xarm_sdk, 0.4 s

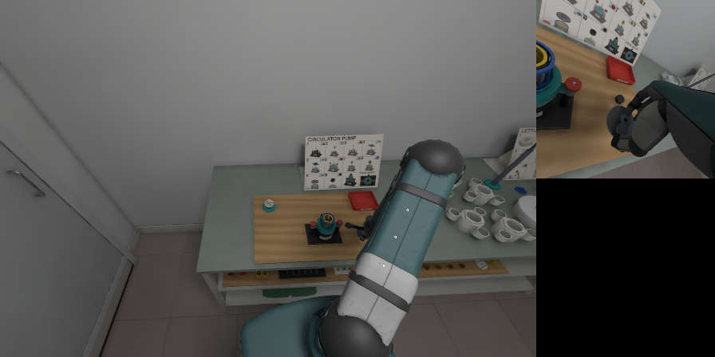R 418 -328 884, 0 1 -100, 71 -70 -1, 8, tips 17 29 106, 18 60 108, 6 44 68. Camera 18 158 1739, 67 -12 -73, -18 -98 0
arm.set_servo_cartesian([417.5, -328.0, 883.6, -179.7, -0.2, 45.4])
arm.set_gripper_position(72)
arm.move_thumb(17.4, 28.8, 106.4)
arm.move_index(18.5, 60.3, 107.9)
arm.move_middle(6.4, 43.6, 67.8)

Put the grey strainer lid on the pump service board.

arm.set_servo_cartesian([412.4, -334.0, 816.4, -179.8, 0.0, 45.0])
arm.set_gripper_position(40)
arm.move_thumb(17.4, 30.7, 105.9)
arm.move_index(19.0, 56.7, 106.6)
arm.move_middle(6.4, 44.6, 66.0)
